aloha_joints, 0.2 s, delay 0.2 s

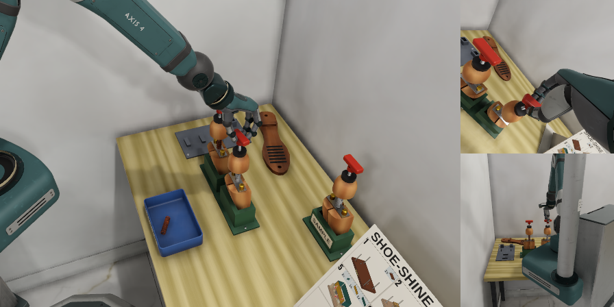R joints 41 24 117 2 -10, 470 -350 1061, -6 -9 -99, 83 -55 0, 16, tips 15 30 124, 21 60 126, 4 62 126. Torso joints 743. Base. Camera -187 -633 1687, 65 31 -69, 46 -89 4
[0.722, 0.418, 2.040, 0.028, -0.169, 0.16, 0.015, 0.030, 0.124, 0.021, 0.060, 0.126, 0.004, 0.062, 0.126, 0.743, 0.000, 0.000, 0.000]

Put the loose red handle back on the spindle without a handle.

[0.723, 0.418, 2.041, 0.028, -0.170, 0.19, 0.015, 0.028, 0.124, 0.021, 0.062, 0.126, 0.004, 0.064, 0.126, 0.743, 0.000, 0.000, 0.000]
